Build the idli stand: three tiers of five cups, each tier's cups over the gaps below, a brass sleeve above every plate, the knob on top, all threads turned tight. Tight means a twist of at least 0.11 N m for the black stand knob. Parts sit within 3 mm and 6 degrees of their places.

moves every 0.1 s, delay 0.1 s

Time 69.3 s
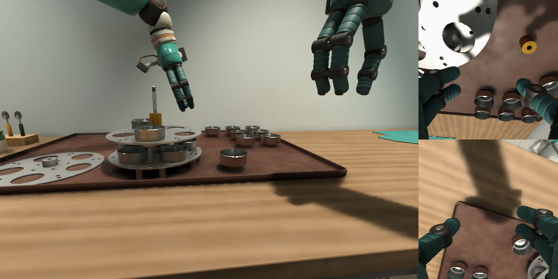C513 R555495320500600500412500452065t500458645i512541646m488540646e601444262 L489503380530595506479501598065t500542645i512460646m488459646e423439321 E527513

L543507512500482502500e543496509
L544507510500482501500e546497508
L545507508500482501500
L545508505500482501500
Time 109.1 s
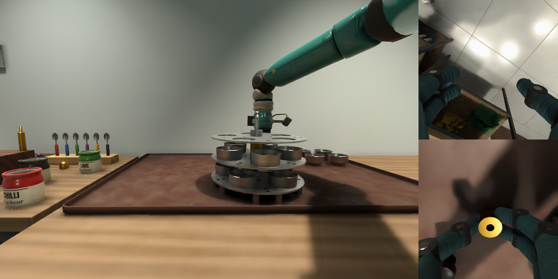C507 R546531397500600500485500401015t500483644i512515646m488516646e585454337 L378494223500600500416500446066t500542645i512459647m488460647e397441151 E454507

R497458493
R496450487
R493449479
R491452472
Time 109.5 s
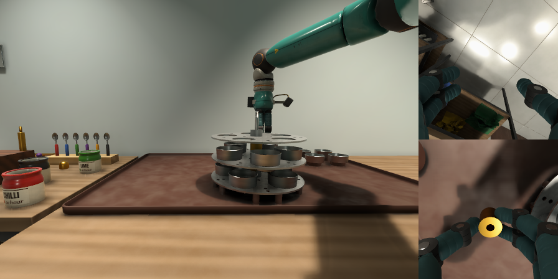C507 R545514394500600500485500401015t500484644i512515646m488516646e588450334 L378494223500600500416500446066t500542645i512459647m488460647e397441151 E454507

R489457467
R487461463
R485465460
R485470456e507499494
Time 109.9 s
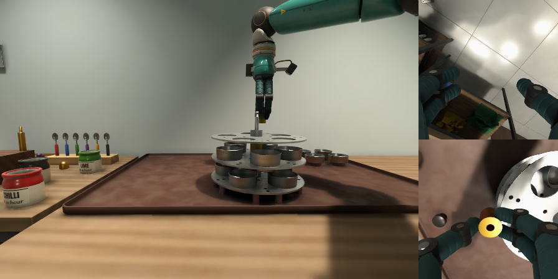C507 R540495380500600501485501401015t500484644i512515646m488516646e593447329 L378494223500600500416500446066t500542645i512459647m488460647e397441151 E454507

R483476453
R483483454
R488497465
R493508480
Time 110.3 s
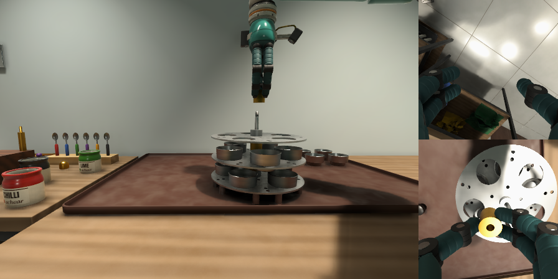C507 R533484360500600501485501401015t500484644i512515646m488516646e596446326 L378494223500600500416500446066t500542645i512459647m488460647e397441151 E454507

R496508492
hold
hold
R500500500
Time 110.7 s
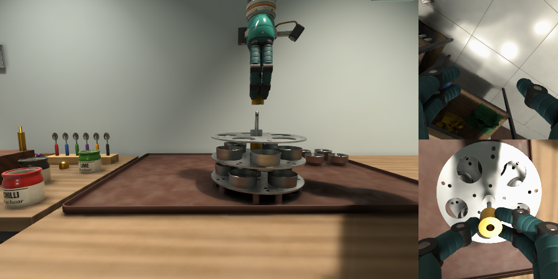C507 R531486354500600500485500401015t500484644i512515646m488516646e597446326 L378494223500600500416500446066t500542645i512459647m488460647e397441151 E454507

R500501500
R500503500499500501500
R500506500
R500509500499500501500
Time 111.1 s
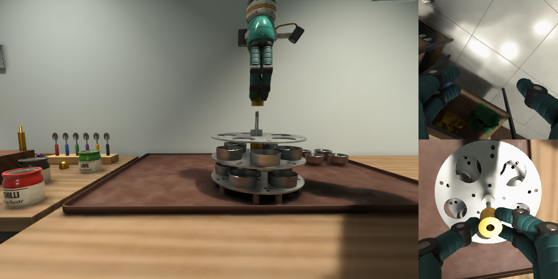C507 R531487354499600499485499401015t500484644i512515646m488516646e597446325 L378494223500600500416500446066t500542645i512459647m488460647e397441151 E454507

R500511500
R500512500
R500513500
R500516500
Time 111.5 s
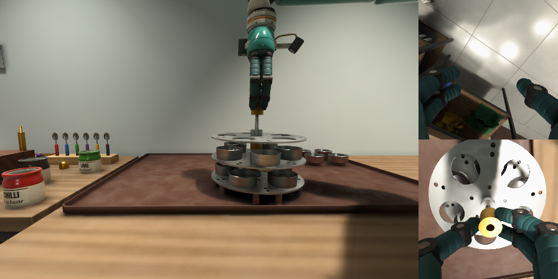C507 R531492354499600499485498401015t500484644i512515646m488516646e598446325 L378494223500600500416500446066t500542645i512459647m488460647e397441151 E454507

R500519500
R500516500
R500509500
hold
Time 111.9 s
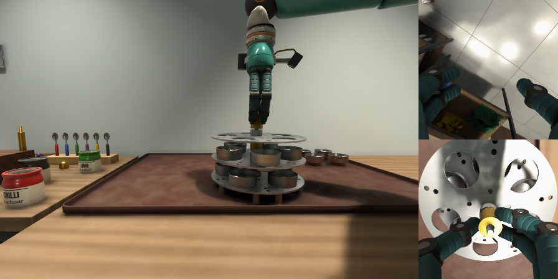C507 R531500354499600499485499401015t500484644i512515646m488516646e599446324 L378494223500600500416500446066t500542645i512459647m488460647e397441151 E454507

R500501500
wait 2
Rt500512495i500489496m500490497
Rt500504499i500496499m500496499
Rt500499500i500501500m500501500
Rt500498500i500502500m500502500
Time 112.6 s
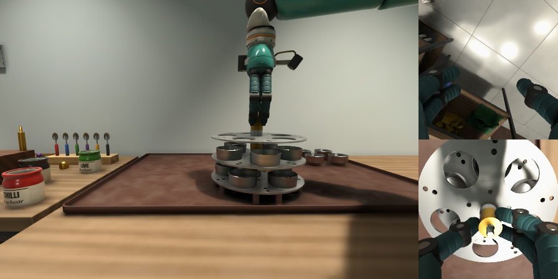C507 R531500354499600499485499401017t500482645i512516646m488517646e599446324 L378494223500600500416500446066t500542645i512459647m488460647e397441151 E454507

Rt500497500i500503500m500503500
Rt500496500i500504500m500504500
Rt500487500i500514500m500513500
Rt500480500i500521500m500520500
Rt500482500i500519500m500518500
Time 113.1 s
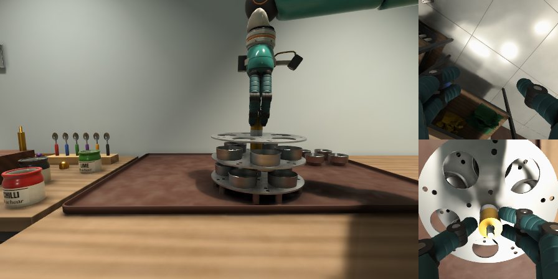C507 R531500354499600499485499401028t500477645i512522646m488523646e599446324 L378494223500600500416500446066t500542645i512459647m488460647e397441151 E454507

Ri500512500
Rt500495500
hold
R500498500
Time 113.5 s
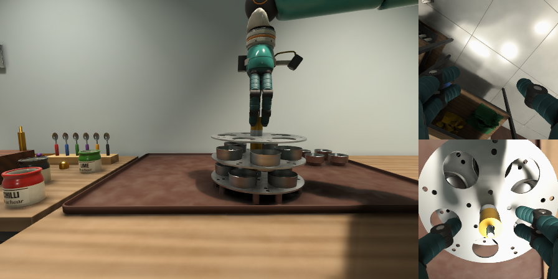C507 R531500354499600499485499401063t500459645i512540646m488540646e599446324 L378494223500600500416500446066t500542645i512459647m488460647e397441151 E454507

R501488500
R505478501500501500500
R521475506500504500500e510502491
R539479511500507499500e518503483
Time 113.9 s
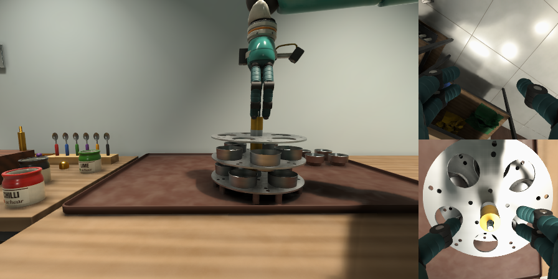C507 R532495354499600499484499401064t500459645i512540646m488540646e599445324 L378494223500600500416500446066t500542645i512459647m488460647e397441151 E454507

R548491516500510499500
R550503520501511500500
R548511523501510500500
R545514526500510499500e509500487
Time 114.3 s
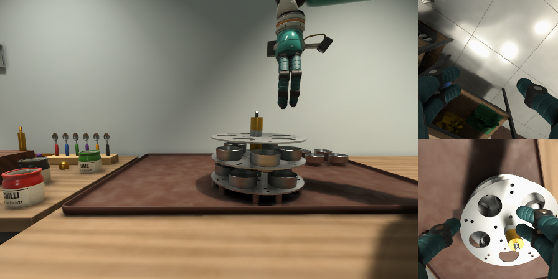C507 R554491362498600500469499405065t500459645i512540646m488540646e609446312 L378495223500600500416500446066t500542645i512459647m488460647e397441151 E454507

R543518529500511499500e504502495
R540520532501511499500e501502500
R537522533501510499500e497501505
R534525535501510499500e493502511
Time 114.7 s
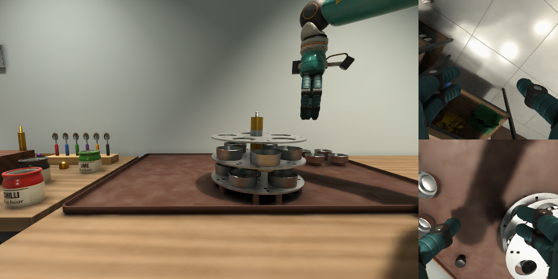C507 R570498374499600499456499410065t500459645i512540646m488540646e610446312 L378494223500600501416500446066t500542645i512459647m488460647e397441151 E454507

R530527536501509499500e489503517
R527529537501509499500e485504521
R524533536501508499500
R519535532501507500500
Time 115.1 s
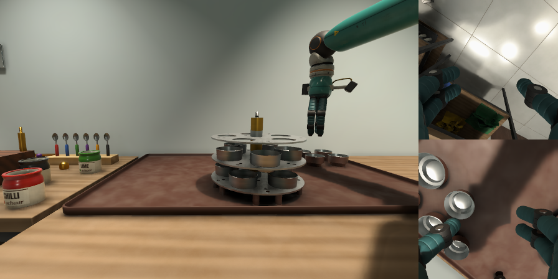C507 R584510390500600500443499418065t500459645i512540646m488540646e605448319 L378495223500600501416500446066t500542645i512459647m488460647e397441151 E454507

R511529520501505500500
R503520509
R500509502
hold
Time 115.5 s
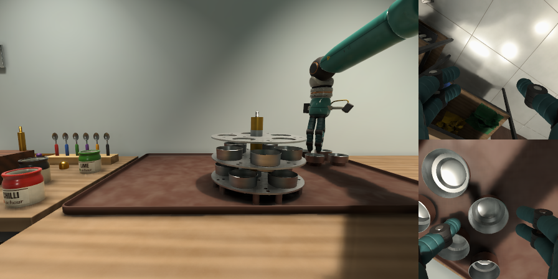C507 R590522399500600500437500422065t500459645i512540646m488540646e598450326 L378494223500600500416500446066t500542645i512459647m488460647e397441151 E454507

R500500500
hold
R499502500t500504500i500496500m500496500
R498510500t500512500i500488500m500488500
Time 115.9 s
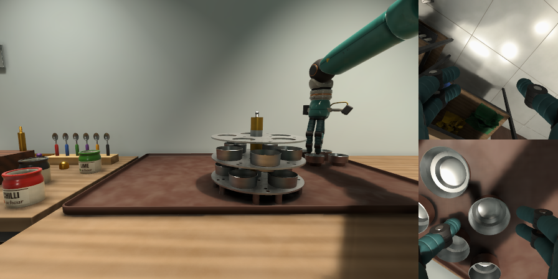C507 R590523399500600501438500422064t500459645i512540646m488540646e598450326 L378494223500600500416500446066t500542645i512459647m488460647e397441151 E454507

R498517501t500508500i500492500m500492500
R499516502t500504500i500497500m500497500
R499511501i500500501m500499500
R500507500t500505500i500496500m500496500
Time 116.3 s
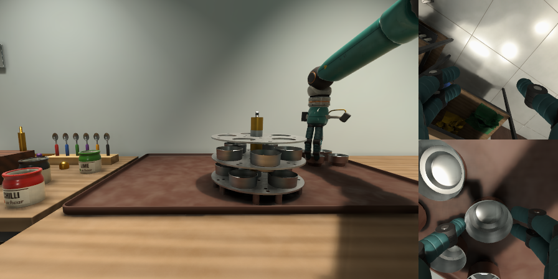C507 R589529400500600500438500422051t500466645i512534646m488534647e597450328 L378495223500600500416500446066t500542645i512459647m488460647e397441151 E454507

Rt500509499i500493499m500494499
Ri500493499m500493499
R500498500t500510498i500492499m500492499
R499488500t500510498i500491499
R497476498t500512497i500490498m500491498
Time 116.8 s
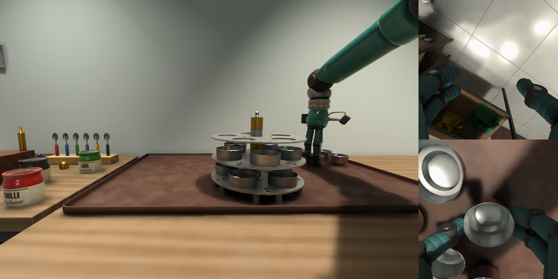C507 R589530399500600500438500422048t500467645i512533647m488532647e596451328 L378495223500600500416500446066t500542645i512459647m488460647e397441151 E454507

R487466493499501500500
R476460488499502500500
R467462484500503500500e509497490
R461468481500503500500e507499493
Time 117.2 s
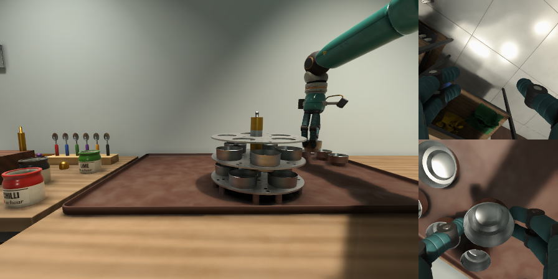C507 R583516397500600500436500423048t500467645i512532647m488532646e599448325 L378494223500600500416500446066t500542645i512459647m488460647e397441151 E454507

R457473480500503500500e503499497
R456477479499504500500
R454481477499504500500
R453483477499504500500
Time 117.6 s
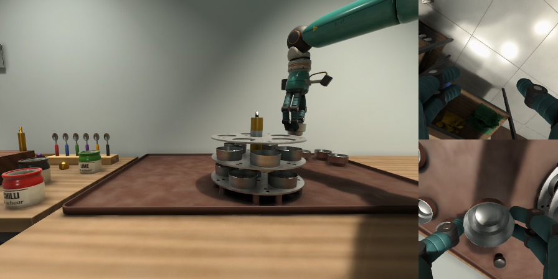C507 R565503388500600501432501426048t500467645i512532647m488532646e601448323 L378495223500600500416500446066t500542645i512459647m488460647e397441151 E454507

R452486477499504501500
R451490477499504501500
R452495476499504500500
R455500478500504500500
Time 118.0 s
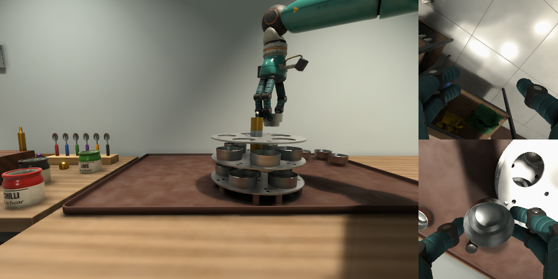C507 R544497377500600500428500431047t500467645i512532647m488532646e597447326 L378495223500600500416500446066t500542645i512459647m488460647e397441151 E454507

R469506485500503500500
R486510493
R496507498
R499502500499500501500
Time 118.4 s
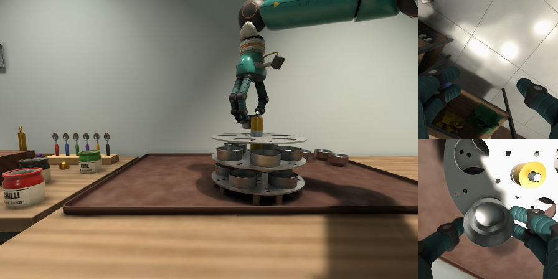C507 R531499371501600501425501434047t500467645i512532647m488532646e592447330 L378495223500600500416500446066t500542645i512459647m488460647e397441151 E454507

R500500500
hold
hold
R501502500501500500500
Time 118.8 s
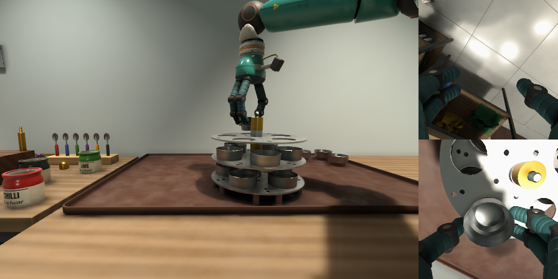C507 R530500370500600500425500434047t500467645i512532647m488532646e592447330 L378495223500600500416500446066t500542645i512459647m488460647e397441151 E454507

R501504501
R500505501501500500500
R500505500
R500505500
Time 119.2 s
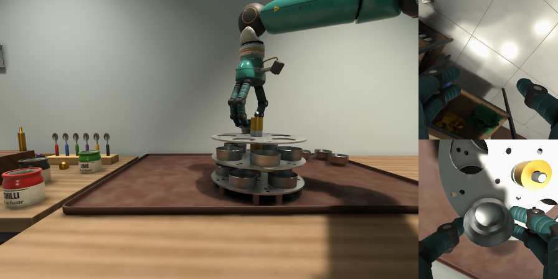C507 R530502371500600501425501434047t500467645i512532647m488532646e593448330 L378495223500600500416500446066t500542645i512459647m488460647e397441151 E454507

R500505500
R500505500
R500504500
R500504500
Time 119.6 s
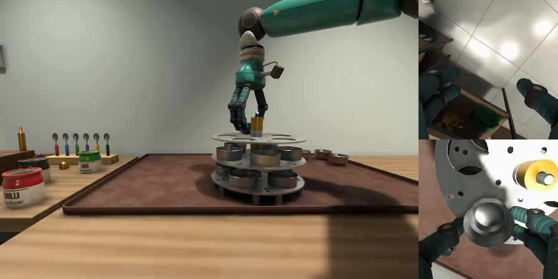C507 R531504371500600501425501434047t500467645i512532647m488532646e593448330 L378495223500600500416500446066t500542645i512459647m488460647e397441151 E454507

R500504500
hold
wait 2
Rt500506499i500495499m500496499
Rt500499500i500499500m500499500
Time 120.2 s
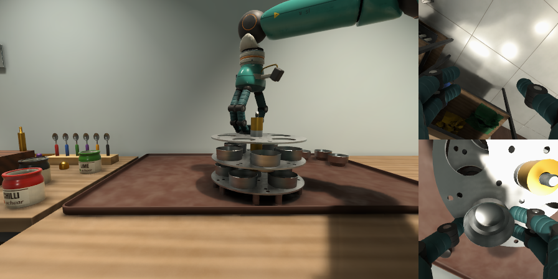C507 R531505371500600501425501434050t500466645i512533647m488532646e593448330 L378495223500600500416500446066t500542645i512459647m488460647e397441151 E454507

Rt500498500i500501500m500501500
Rt500497500i500503500m500503500
Rt500497500i500504500m500504500
Rt500493500i500508500m500508500
Ri500506500
hold
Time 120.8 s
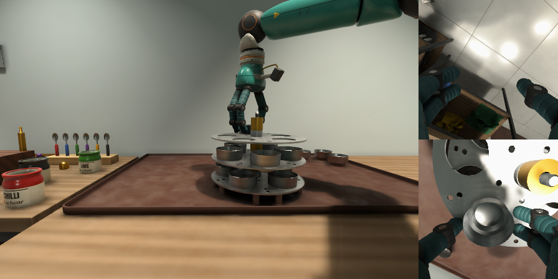C507 R531505371500600501425501434060t500461645i512538647m488538647e593448330 L378495223500600500416500446066t500542645i512459647m488460647e397441151 E454507

hold
hold
R500493500
R500479500
R510473503
